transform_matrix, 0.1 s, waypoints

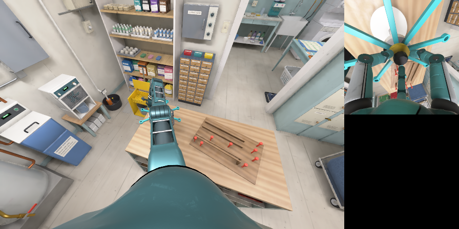R 646 129 1058, 17 -23 -96, 56 -78 29, 44, tips 0 -30 153, 26 15 152, -27 15 152. Base. Head 3 52. Camera 105 4 1713, 62 4 -79, 6 -100 0
matrix: 0.813 0.558 0.166 0.646 0.582 -0.779 -0.232 0.129 0.001 0.285 -0.958 1.058; gripper: 0.044; thumb: 0.000 -0.030 0.153; index: 0.026 0.015 0.152; middle: -0.027 0.015 0.152
base: 0.000 0.000 0.000
head: 0.059 0.905

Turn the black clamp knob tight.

matrix: 0.261 0.927 0.268 0.645 0.965 -0.250 -0.074 0.129 -0.002 0.278 -0.960 1.058; middle: -0.026 0.015 0.152
head: 0.044 0.904
